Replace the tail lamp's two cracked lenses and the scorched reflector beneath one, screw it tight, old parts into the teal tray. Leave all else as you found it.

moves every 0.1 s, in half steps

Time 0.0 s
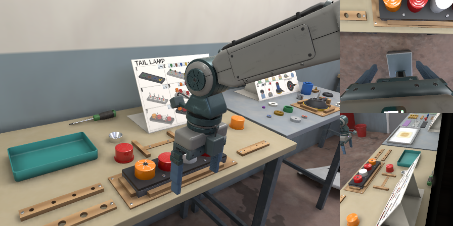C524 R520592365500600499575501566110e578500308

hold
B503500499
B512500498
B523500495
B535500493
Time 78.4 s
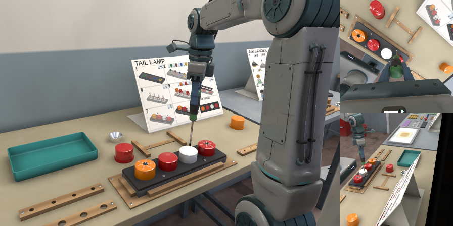C524 R523573437500600500536500593031e550500353

R497500499500618500500
R497500499501618502500
R497500499501618502500
R497500499501618502500
R497500502500618500500
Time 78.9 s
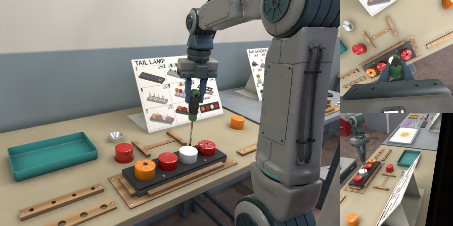C524 R523574436500600500600500509031e549500353

R498500501500618500500
R498500501501618502500
R498500501501618502500
R499500503501618502500
R499500503501616502500
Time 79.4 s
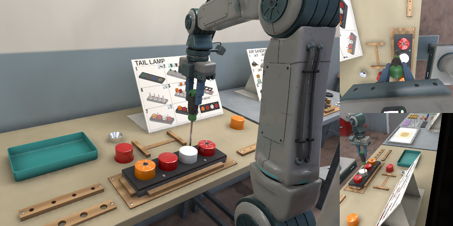C524 R522574437500600500553500415031e549501354

R499498503501616502500
R502498503501618502500
R502500503500618500500
R501502502500610500500
R500508500500568500500
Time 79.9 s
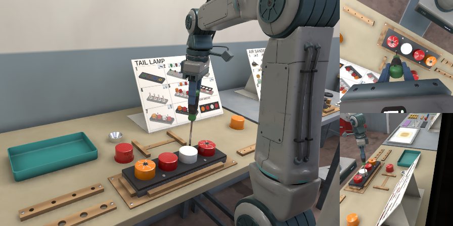C524 R523574438500600500455500411031e548501355

R500514500500516500500
R499512498500456500500
R499508498500408500500
R499508498497386499500
R499508498497380499500
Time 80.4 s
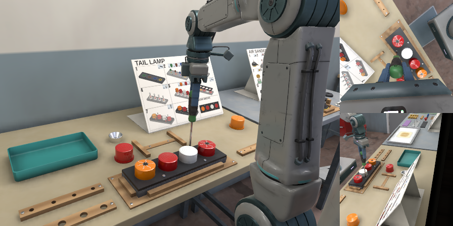C524 R522575437500600500515500401031e549501355

R501508497499380498500
R502508496499380498500
R503508498499380498500
R504508500499380498500
R503508501499380498500
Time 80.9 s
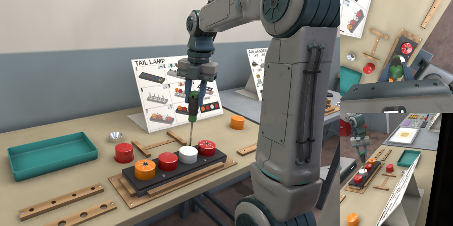C524 R523575437499600500595501469031e549500354

R503508501501380497500
R501508502501380497500
R501508502501380497500
R502508503499380498500
R502508503500380500500
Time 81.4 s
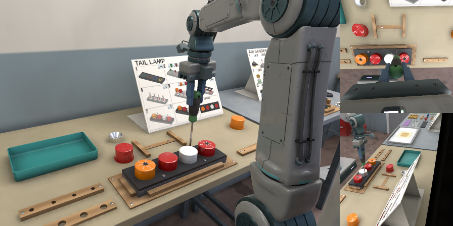C524 R523575437500600499570501571031e549501354

R501508502500380500500
R499508503502380499500
R499508503500380500500
R501508502500380500500
R501508502500380500500
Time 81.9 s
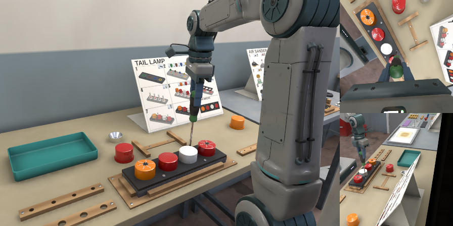C524 R524575437500600500468500595031e549501355

R498508501500380500500
R499508503500380500500
R499508503498388501500
R498508501498428501500
hold
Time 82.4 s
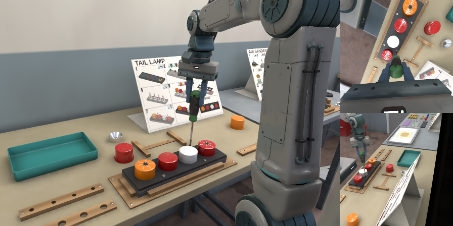C524 R524575438500600500407500538031e549501355

hold
R500508500
R500506500
R500498500
R500490500500506500500
